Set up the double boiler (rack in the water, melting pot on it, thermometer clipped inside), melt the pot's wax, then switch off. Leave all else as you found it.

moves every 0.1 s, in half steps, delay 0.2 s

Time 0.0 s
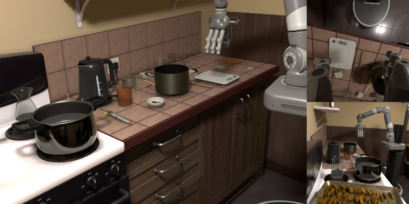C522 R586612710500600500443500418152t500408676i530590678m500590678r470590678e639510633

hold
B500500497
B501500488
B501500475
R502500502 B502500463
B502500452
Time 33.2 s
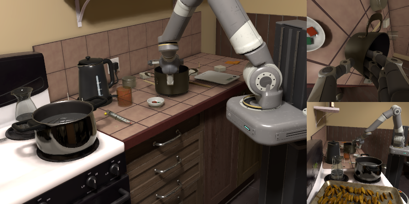C522 R518638674506576565507435575016t500480676i530528678m500519679r470527679e548518565

Rt500505500m500499500
Rt500505500m500500499
Rt500505500
Rt500505500
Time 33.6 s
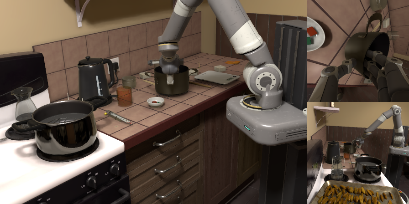C522 R518638674506576565507435575009t500486676i530528678m500518679r470527679e548518565

Rt500502499i500498500m500496499r500497499
Rt500510495i500493498m500491497r500492498
Rt500519489i500488496m500486495r500487496
Rt500524485i500486495m500483493r500485495
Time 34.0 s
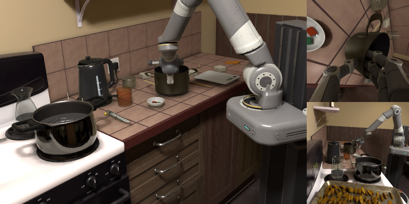C522 R518638674506576565507435575003t500490675i530526678m500517678r470524678e548518565

Rt500523487i500488496m500485494
Ri500488497m500485494
Rr500487496
hold
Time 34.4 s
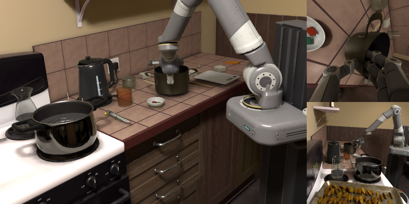C522 R518638674506576565507435576000t500491674i530524677m500515678r470523677e548518566

hold
hold
hold
R500496498
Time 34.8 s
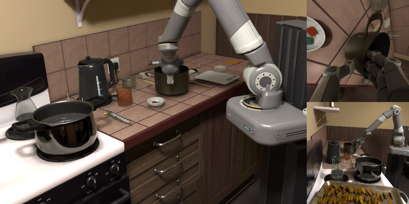C522 R518638674506576565507435576000t500491674i530524677m500515678r470523677e548518566

hold
hold
hold
R500490500506500499500
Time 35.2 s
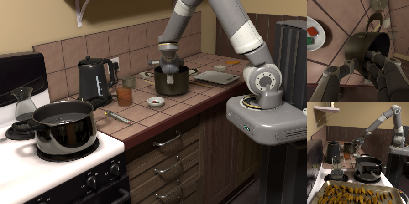C522 R518638674506576565507435576000t500491674i530524677m500515678r470522677e548518566

R500482500510500498500
R500476498512500498500
R500468498512500500500
R500454500
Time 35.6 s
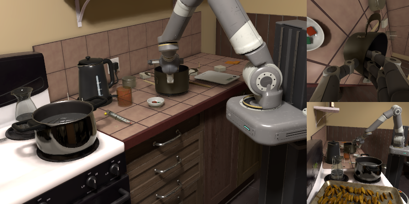C522 R518635674506573568507432573001t500491674i530524678m500516678r470524678e548518563

R500440498508500499500t500522488i500487496r500485495
R500444498
R498460500t500518491i500486495m500483493r500484494
R498478502
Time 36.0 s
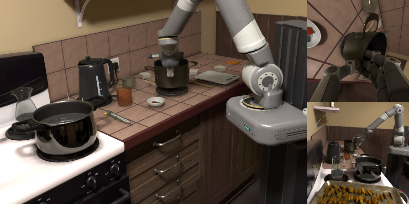C522 R518625674506572570507430571000t500495672i530524678m500516679r470524679e555514560

R498490502
Rm500481491
R500494498508502499500
hold
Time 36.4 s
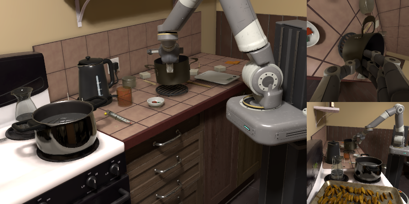C522 R518623674506572570507430571000t500495672i530524678m500517679r470524679e557513560

R500496498506500499500
hold
R500498500
R500510500507500503500
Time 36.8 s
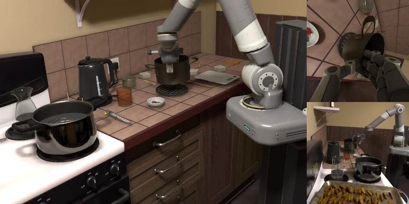C522 R518623674507571570507429570000t500495672i530524678m500516679r470524679e557513560

R500526500505500507500
R500536498505500507500
R500538500505500507500
R500532498505500505500
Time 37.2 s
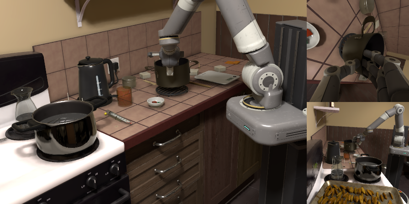C522 R518629674504570571510429570000t500495672i530523678m500516679r470524679e552516559

R500522498505500503500
R500514500
R500510500t500517492m500481491r500484493
hold
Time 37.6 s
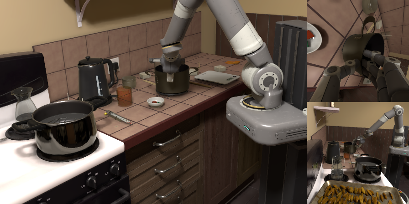C522 R518635674501571571512430570000t500495672i530524678m500516679r470524679e545519558

hold
hold
R498502500500500500500t500512494i500490496m500485493r500488495
Rt500504498i500497499m500495498r500496499
